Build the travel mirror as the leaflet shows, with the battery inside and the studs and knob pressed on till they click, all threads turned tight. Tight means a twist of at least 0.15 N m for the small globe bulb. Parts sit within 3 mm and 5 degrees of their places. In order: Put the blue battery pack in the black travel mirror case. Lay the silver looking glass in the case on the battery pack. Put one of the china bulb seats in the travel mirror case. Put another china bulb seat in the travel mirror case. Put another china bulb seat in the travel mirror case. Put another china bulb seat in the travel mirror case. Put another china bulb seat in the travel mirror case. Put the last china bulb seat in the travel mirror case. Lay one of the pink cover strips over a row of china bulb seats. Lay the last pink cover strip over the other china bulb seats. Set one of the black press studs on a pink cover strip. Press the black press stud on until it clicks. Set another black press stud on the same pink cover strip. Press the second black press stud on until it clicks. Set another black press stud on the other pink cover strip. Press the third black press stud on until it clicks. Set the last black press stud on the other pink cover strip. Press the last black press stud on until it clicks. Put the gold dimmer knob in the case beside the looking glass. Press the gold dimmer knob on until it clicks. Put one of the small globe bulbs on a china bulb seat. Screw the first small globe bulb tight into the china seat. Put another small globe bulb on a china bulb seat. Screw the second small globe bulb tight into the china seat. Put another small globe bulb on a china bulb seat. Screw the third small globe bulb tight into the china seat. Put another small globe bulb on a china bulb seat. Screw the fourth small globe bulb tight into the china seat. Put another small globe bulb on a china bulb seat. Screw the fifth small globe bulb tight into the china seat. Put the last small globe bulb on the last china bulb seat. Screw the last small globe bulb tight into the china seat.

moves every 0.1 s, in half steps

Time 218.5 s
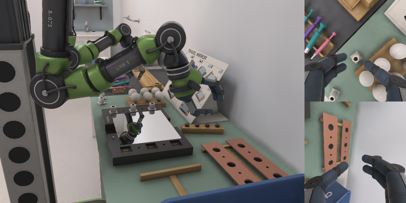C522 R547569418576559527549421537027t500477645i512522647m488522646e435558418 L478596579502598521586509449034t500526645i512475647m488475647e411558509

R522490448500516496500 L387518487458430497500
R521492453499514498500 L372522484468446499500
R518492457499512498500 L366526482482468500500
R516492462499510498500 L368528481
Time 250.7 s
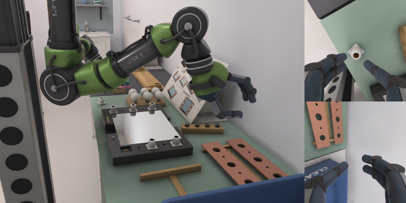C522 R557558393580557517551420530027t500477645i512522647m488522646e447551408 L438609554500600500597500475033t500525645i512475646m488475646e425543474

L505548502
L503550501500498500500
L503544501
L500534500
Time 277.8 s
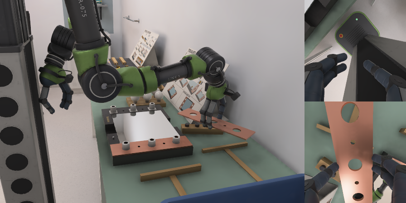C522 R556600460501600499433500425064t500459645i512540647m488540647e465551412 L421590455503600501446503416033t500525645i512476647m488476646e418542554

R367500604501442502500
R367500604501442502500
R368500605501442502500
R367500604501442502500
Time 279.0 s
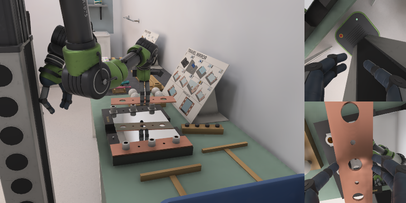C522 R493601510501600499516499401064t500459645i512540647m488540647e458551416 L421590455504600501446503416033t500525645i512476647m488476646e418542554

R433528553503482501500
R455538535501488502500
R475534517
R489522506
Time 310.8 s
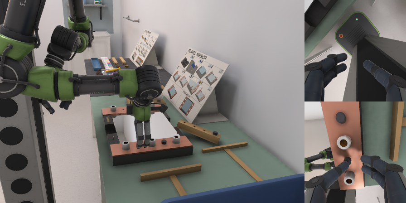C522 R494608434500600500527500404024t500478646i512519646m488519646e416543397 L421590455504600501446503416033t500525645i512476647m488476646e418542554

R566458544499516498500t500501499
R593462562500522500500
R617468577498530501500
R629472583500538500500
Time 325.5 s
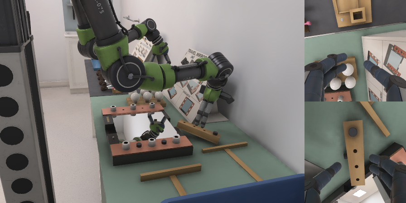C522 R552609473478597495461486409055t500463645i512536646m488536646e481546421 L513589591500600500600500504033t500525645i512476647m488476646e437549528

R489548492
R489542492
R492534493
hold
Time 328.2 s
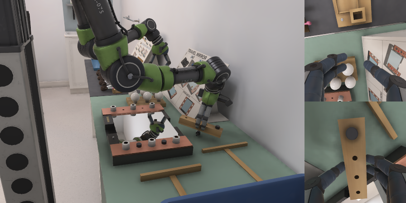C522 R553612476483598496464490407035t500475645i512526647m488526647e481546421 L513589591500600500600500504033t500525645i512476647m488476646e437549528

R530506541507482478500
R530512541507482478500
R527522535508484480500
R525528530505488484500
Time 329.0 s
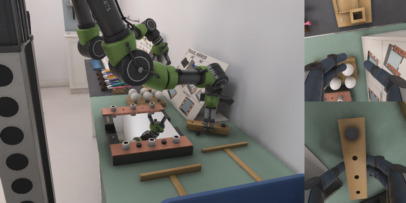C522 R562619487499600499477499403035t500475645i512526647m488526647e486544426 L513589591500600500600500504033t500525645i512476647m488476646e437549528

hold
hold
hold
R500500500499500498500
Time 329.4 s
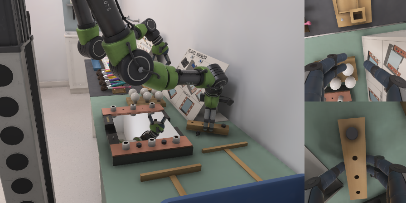C522 R562619487500600500477499403035t500475645i512526647m488526647e486544426 L513589591500600500600500504033t500525645i512476647m488476646e437549528

R498504501497500499500
R498506501
R497506499
R499504498
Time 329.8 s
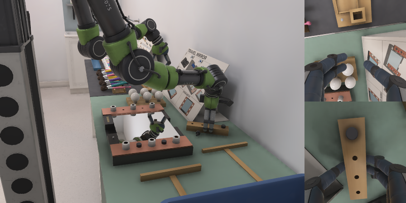C522 R562621487500600498477498403035t500475645i512526647m488526647e487543427 L513589591500600500600500504033t500525645i512476647m488476646e437549528

R499502498
hold
hold
R499502498t500510497i500490497m500490497
Rt500504499i500497499m500497499
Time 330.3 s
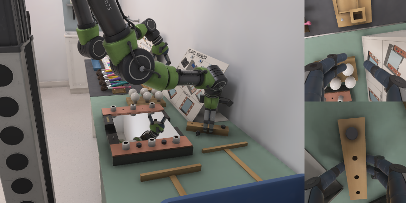C522 R562621487500600498477498403035t500474645i512526646m488526647e487543427 L513589591500600500600500504033t500525645i512476647m488476646e437549528

Rt500499500i500501500m500501500
Rt500498500i500502500m500502500
Rt500497500i500503500m500503500
Rt500496500i500504500m500504500
Rt500493500i500506500m500506500
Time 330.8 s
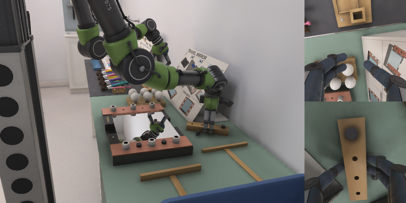C522 R562621487500600498477498403042t500471645i512530647m488529647e487543427 L513589591500600500600500504033t500525645i512476647m488476646e437549528

hold
Ri500503500
hold
R499496498
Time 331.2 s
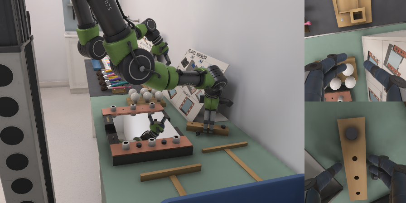C522 R562621487500600498477498403052t500465645i512534647m488534647e487543427 L513589591500600500600500504033t500525645i512476647m488476646e437549528

R499488498
R499476498
R496460497
R496452497
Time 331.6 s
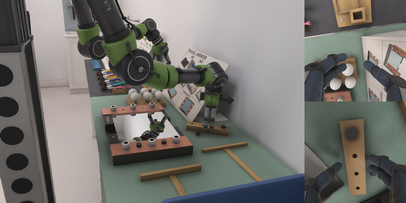C522 R562617487500600498477498403052t500465645i512534647m488534647e486543427 L513589591500600500600500504033t500525645i512476647m488476646e437549528

R496460497
hold
R499492498
hold
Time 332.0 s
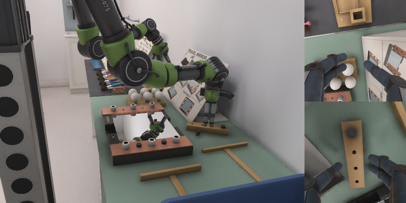C522 R562613487500600498477498403052t500465645i512534647m488534647e485544426 L513589591500600500600500504033t500525645i512476647m488476646e437549528

hold
hold
hold
R521480493497518499500t500504501i500496500m500496500
R544462488497536499500t500511501i500488500m500488500
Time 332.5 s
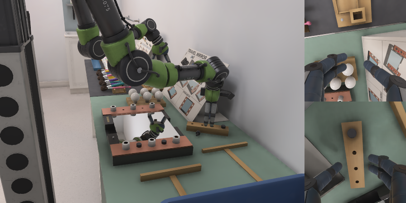C522 R562613487500600498476498403052t500465645i512534647m488534647e485544426 L513589591500600500600500504033t500525645i512476647m488476646e437549528

R564446485496552502500t500511500m500488500
R568448483496554502500t500508500i500493500m500492500
R560468485498542501500t500505498i500497499m500496499
R545492488t500503500i500497500m500497500
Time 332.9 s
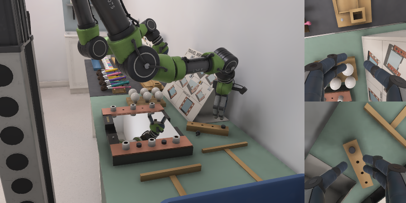C522 R574605485498600496448496415029t500476645i512523646m488523647e491541428 L513589591500600500600500504033t500525645i512476647m488476646e437549528

R525504491500510500500t500503499i500497499m500497499
Rt500508498i500494499m500494499
Rt500501500i500499500m500499500
Rt500505499i500496499m500496499
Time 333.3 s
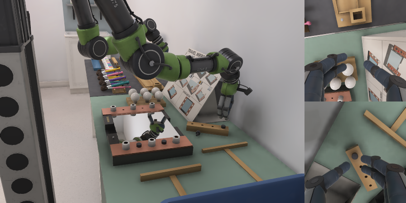C522 R577606484497600496444496417020t500482644i512519646m488519646e494540429 L513589591500600500600500504033t500525645i512476647m488476646e437549528

Rt500497502i500502501m500502501
Rt500502500i500498500m500498500
Rt500497501i500501501m500502501
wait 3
R499516498
R497532499
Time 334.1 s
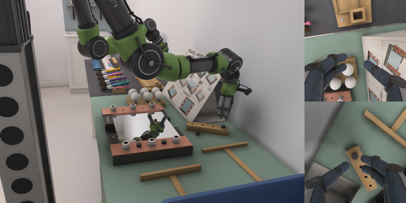C522 R577606484498600496444496417022t500480645i512519646m488519646e494540429 L513589591500600500600500504033t500525645i512476647m488476646e437549528

R497546499
R498548501
R498542501
R499532498
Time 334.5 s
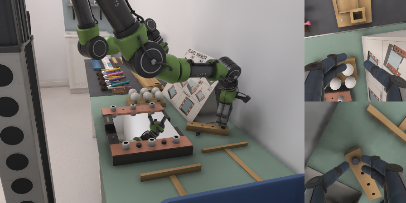C522 R577614484498600496444495417022t500480645i512519646m488519646e495539430 L513589591500600500600500504033t500525645i512476647m488476646e437549528

R499520498
hold
hold
hold
Rt500503500i500496500m500496500
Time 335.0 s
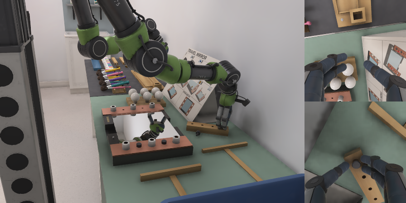C522 R577617484498600496444496417022t500480645i512519646m488519646e496538430 L513589591500600500600500504033t500525645i512476647m488476646e437549528

Rt500504500m500495500
Ri500495500
Rt500499500i500495500m500495500
Ri500495500m500495500
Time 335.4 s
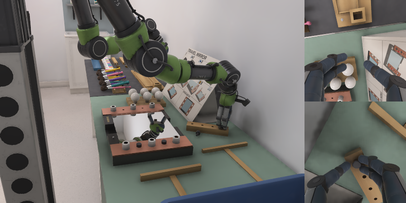C522 R577617484498600496444496417016t500482645i512515647m488515647e496538430 L513589591500600500600500504033t500525645i512476647m488476646e437549528

Ri500499500m500495500
Ri500501500m500495500
Rm500495500
Rt500503499i500497499m500498499
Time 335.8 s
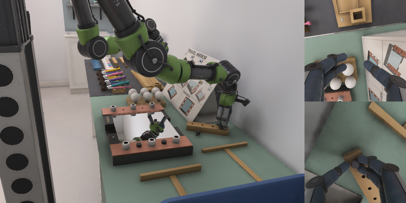C522 R577617484498600496444496417015t500480645i512514647m488510647e496538430 L513589591500600500600500504033t500525645i512476647m488476646e437549528

Rt500506498i500494498m500497498
hold
R499494498t500503499i500497499m500499499
R496488497t500504499
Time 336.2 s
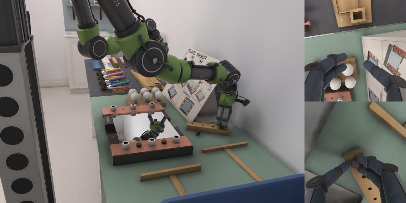C522 R577617484498600496444496417013t500481645i512512646m488510646e496538430 L513589591500600500600500504033t500525645i512476647m488476646e437549528

R496482497i500496499m500498499
R497484499t500505499m500497499
R499488498
hold
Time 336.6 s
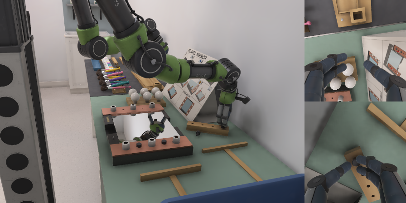C522 R577614484498600496444496417007t500484644i512510646m488508645e495539430 L513589591500600500600500504033t500525645i512476647m488476646e437549528

Rt500503499i500497499m500498500
Rm500498500
Rt500502500i500498500
Ri500498500
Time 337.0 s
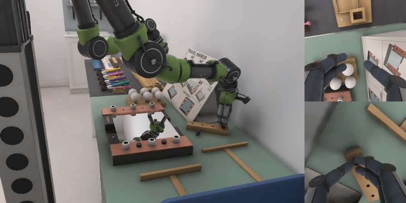C522 R577614484498600496444496417003t500487644i512508645m488507645e495539430 L513589591500600500600500504033t500525645i512476647m488476646e437549528

Rm500499500
Rt500501500i500498500m500498500
Rt500501500
Rt500499500i500501500m500501500
Rt500495501i500507501m500508501
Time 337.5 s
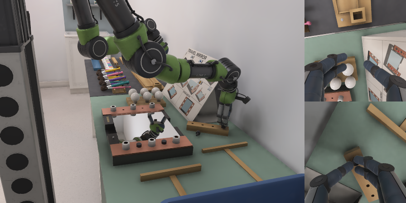C522 R577614484498600496444496417001t500488644i512506645m488505645e495539430 L513589591500600500600500504033t500525645i512476647m488476646e437549528

Rt500492501i500512501m500513501
Rt500493501i500512501m500512501
hold
hold
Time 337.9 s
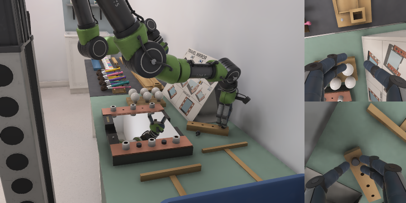C522 R577614484498600496444496417021t500480645i512518646m488518646e495539430 L513589591500600500600500504033t500525645i512476647m488476646e437549528

hold
Rm500501500
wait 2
R499500498
R499504498
R499508498
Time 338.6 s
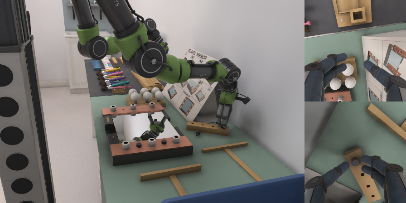C522 R577615484498600496444496417023t500480645i512520647m488519646e495539430 L513589591500600500600500504033t500525645i512476647m488476646e437549528

R499512498
R499512498
R497508499
R497506499
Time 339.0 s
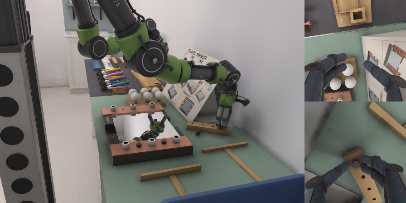C522 R577617484498600496444496417023t500480645i512520647m488519646e496538430 L513589591500600500600500504033t500525645i512476647m488476646e437549528

hold
hold
hold
Rt500504500i500495500m500496500
hold
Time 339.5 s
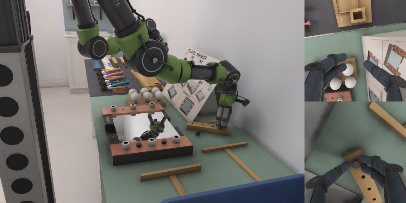C522 R577617484498600496444496417021t500481645i512518647m488518646e496538430 L513589591500600500600500504033t500525645i512476647m488476646e437549528

hold
Rt500499500i500495500m500496500
Ri500495500m500496500
Rm500496500
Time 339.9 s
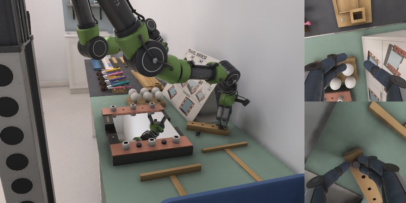C522 R577617484498600496444496417016t500481645i512514647m488514646e496538430 L513589591500600500600500504033t500525645i512476647m488476646e437549528

Ri500495500m500495500
Ri500495500m500495500
Ri500499500
Rt500501500m500500499
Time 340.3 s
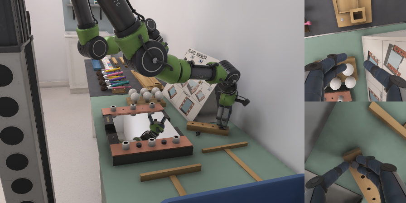C522 R577617484498600496444496417014t500479646i512511647m488510647e496538430 L513589591500600500600500504033t500525645i512476647m488476646e437549528

Rt500506498i500497499m500498499
Rt500509497i500494498m500495498
Rt500511496i500491497m500492497
Ri500492497
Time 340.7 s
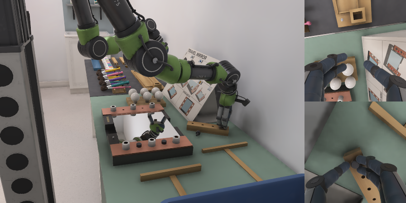C522 R577617484498600496444496417012t500480645i512510646m488509646e496538430 L513589591500600500600500504033t500525645i512476647m488476646e437549528

hold
Rm500494498
hold
hold
R498500496
R498498496
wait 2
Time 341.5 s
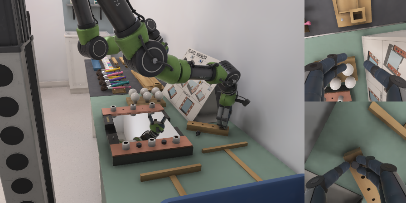C522 R577617484498600496444496417012t500480645i512510646m488509646e496538430 L513589591500600500600500504033t500525645i512476647m488476646e437549528

Rt500509497i500494498m500495498
Rt500507498i500495499m500497499
hold
Ri500495498
hold
